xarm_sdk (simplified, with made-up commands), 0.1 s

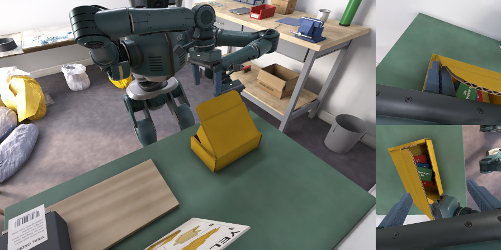R 412 -6 219, 18 0 -98, -98 -3 -18, 100. L 501 105 121, 91 4 -42, 7 -100 6, 2. Base. Camera 890 -380 580, -63 39 -67, 54 84 -1
right.set_servo_cartesian([412.2, -6.5, 218.9, -169.3, -0.2, -88.1])
right.set_gripper_position(772)
left.set_servo_cartesian([501.5, 105.0, 120.7, 172.3, -64.9, 10.9])
left.set_gripper_position(17)
base.move(0.0, 0.0, 0.0)

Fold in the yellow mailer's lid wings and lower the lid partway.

right.set_servo_cartesian([412.3, -3.6, 217.7, -169.6, 0.1, -88.5])
left.set_servo_cartesian([501.9, 105.6, 119.8, 172.2, -64.7, 11.0])
left.set_gripper_position(0)
base.move(0.1, 0.1, 0.0)
